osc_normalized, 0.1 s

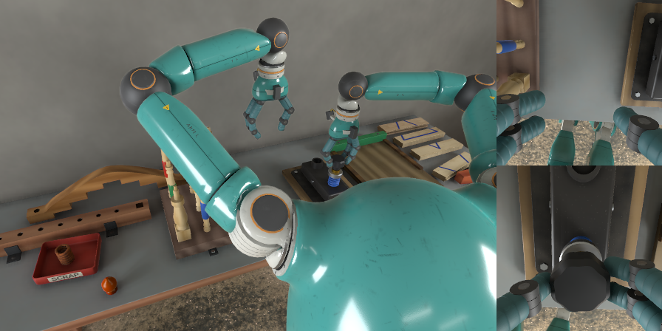R 452 -60 154, 0 0 -100, 32 -95 0, 38, tips 0 -28 145, 12 27 146, -12 27 146. L 432 157 293, 1 -1 -100, 24 -97 1, 54, tips 0 36 145, 12 -35 146, -12 -35 147. Base. Camera -301 307 742, 79 -10 -61, -13 -99 0

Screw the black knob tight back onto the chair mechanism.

[-0.005, 0.004, -0.006, -0.010, 0.009, -0.330, 0.64, 0.000, 0.000, 0.000, 0.000, 0.000, 0.000, 0.000, 0.000, 0.000, 0.000, 0.000, 0.000, 0.000, 0.000, 0.000, 0.13, 0.000, 0.000, 0.000, 0.000, 0.000, 0.000, 0.000, 0.000, 0.000, 0.000, 0.000, 0.000]
